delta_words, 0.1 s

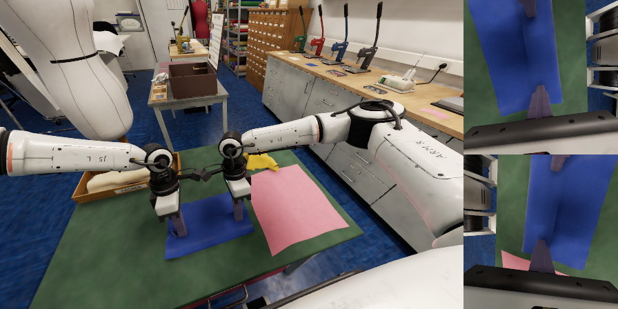R 22 502 237, 9 95 -29, -28 30 91, 0. L -154 501 189, 10 95 -29, 28 -30 -91, 0. Base. Head -17 43. Camera 1298, 0 68 73, 100 0 0

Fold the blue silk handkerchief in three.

R left 1 down 6 away 11 tipaway 0 open 1 L left 4 down 4 away 8 tipaway 0 B500500500
